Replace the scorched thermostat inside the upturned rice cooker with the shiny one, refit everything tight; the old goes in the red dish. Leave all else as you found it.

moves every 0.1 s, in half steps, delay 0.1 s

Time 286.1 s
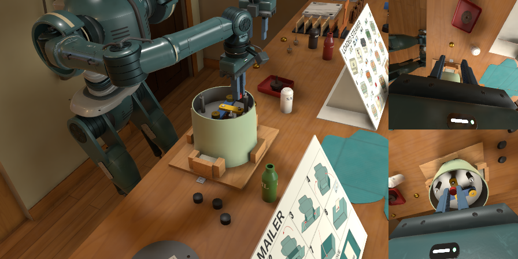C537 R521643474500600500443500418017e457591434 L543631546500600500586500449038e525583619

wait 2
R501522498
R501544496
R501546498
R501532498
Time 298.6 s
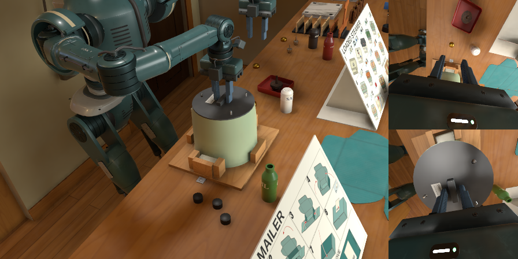C537 R510649480500600500587500450038e453595430 L543631546500600500586500449038e525582619

hold
R501488498
R499462491500498500500
R497448463500494500500
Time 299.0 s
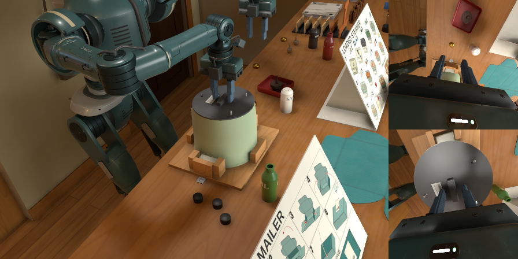C537 R510646479500600500587500451038e453593429 L543631546500600500586500449038e525582619

R495456420500488500500
R492478386500484500500
R491502368500484500500
R492524367500484500500
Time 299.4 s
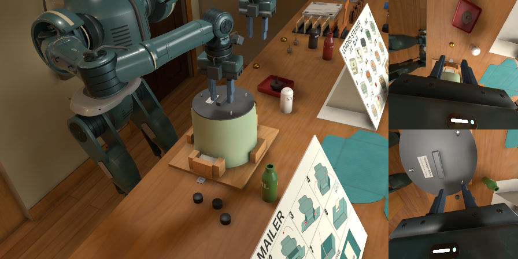C537 R508641458500600500592500460038e442592421 L543631546500600500586500449038e525582619

R492540367500482500500
R490552370500482500500
R492564379498482499500
R494576386498482499500
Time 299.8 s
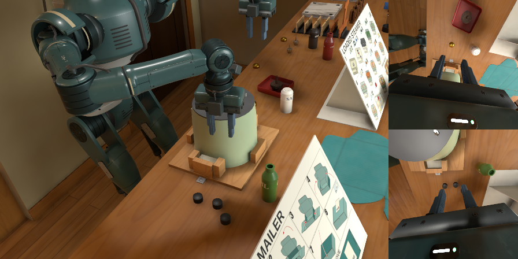C537 R506651430500600500596500472038e432597415 L543631546500600500586500449038e525582619

R494590397498484499500
R494604411500484500500
R496616429500482500500e504544506
R497614451498484499500e509542509
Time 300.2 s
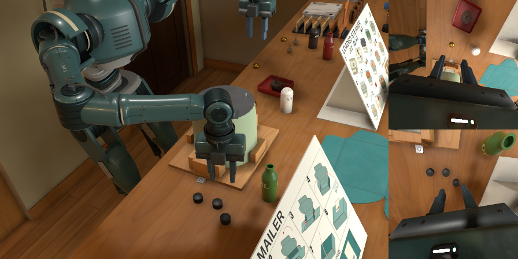C537 R505672411499600501599501484038e431606415 L543631546500600500586500449038e525582619

R501596473499488497500
R502570488499490497500
R501544496
R502524501500496500500
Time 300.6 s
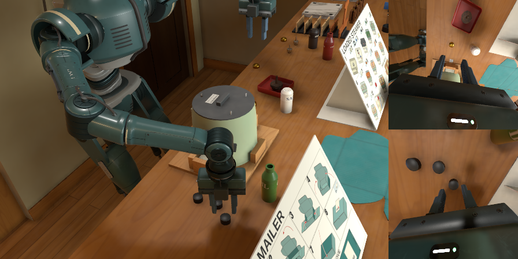C537 R505688407500600500600500491038e433613417 L543631546500600500586500449038e525581619

R499510502
R500502500500500500500
R500500500
hold
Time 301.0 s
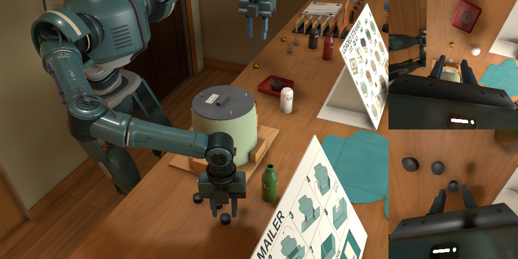C537 R505690407500600500600500492038e433614417 L543631546500600500586500449038e525581619

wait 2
R502516501
R502530501
R499532502
R499522502
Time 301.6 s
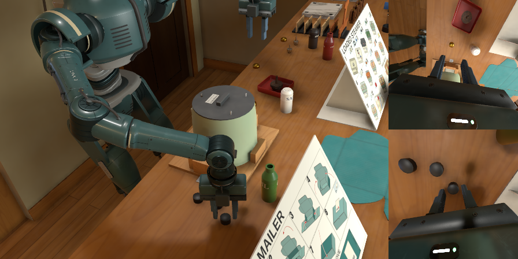C537 R505694407500600500600500492038e434616419 L543631546500600500586500449038e525581619

R502512501
hold
hold
R498500499
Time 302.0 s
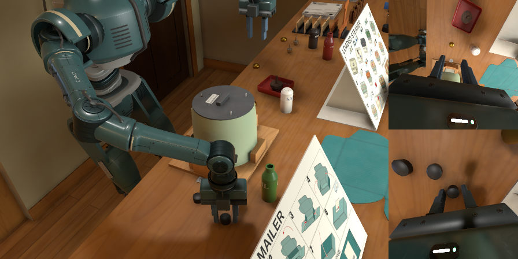C537 R505696408500600500600500492038e435617419 L543631546500600500586500449038e525581619

hold
hold
R500500500500500500462
hold
hold
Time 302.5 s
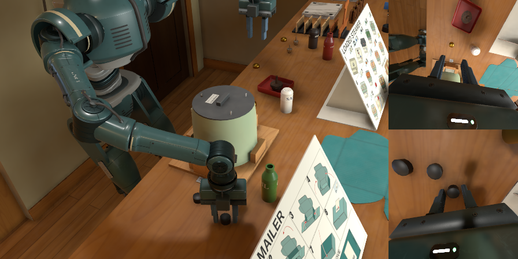C537 R505696407500600500600500492035e435617419 L543631546500600500586500449038e525581619

hold
hold
hold
R499482502500494500500
R501450504500484500500
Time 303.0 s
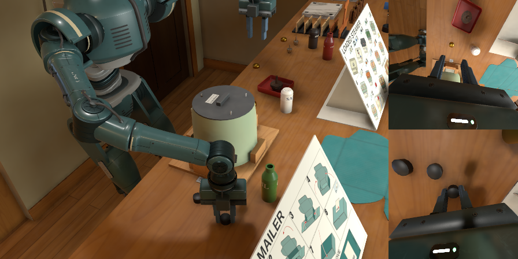C537 R505696408500600500600500492026e434616419 L543631546500600500586500449038e525581619

R506416515500468500500
R511392531500450500500
R513386549500438500500
R516390565500436500500
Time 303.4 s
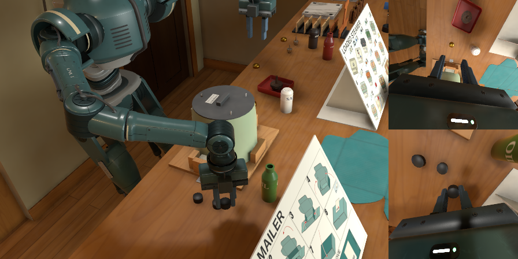C537 R506677412500600500598500520026e432607416 L543631546500600500586500449038e525581619

R520396578500434500500
R525406589500434500500
R527414595500436500500
R530420601499436502500
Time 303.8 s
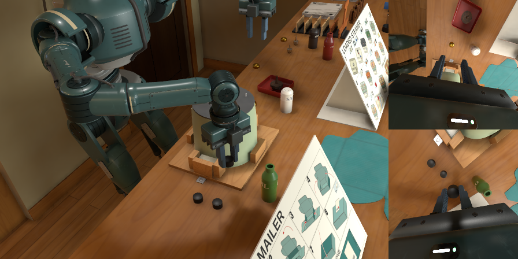C537 R510658426501600500581500558026e435600417 L543631546500600500586500449038e525581619

R530426605499436502500
R532432608500434500500e553464539
R530440611502436501500e554464546
R532446614502436501500
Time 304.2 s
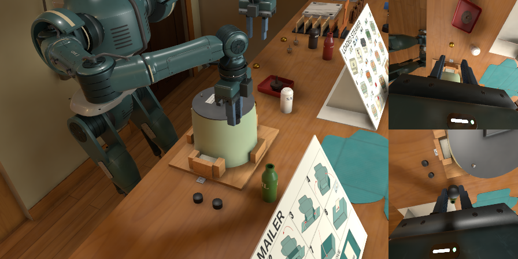C537 R518641451500600499540501592026e449591426 L543631546500600500586500449038e525582619

R534456614500436500500
R533466616500438500500
R527484602500446500500
R522500579501458498500
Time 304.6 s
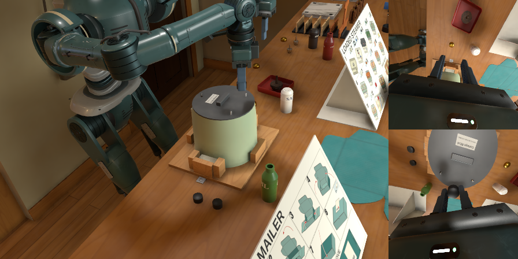C537 R524632476499600500495500600026e461587440 L543631546500600500586500449038e525582619

R514514547501472498500
R508520522500482500500
R504516508500490500500
R501508503
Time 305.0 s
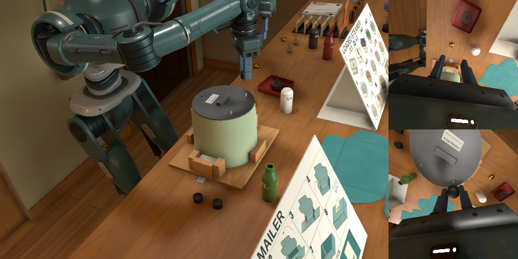C537 R527635484500600499475500597026e464588444 L543631546500600500586500449038e525582619

hold
hold
hold
hold
R501530498500490500500
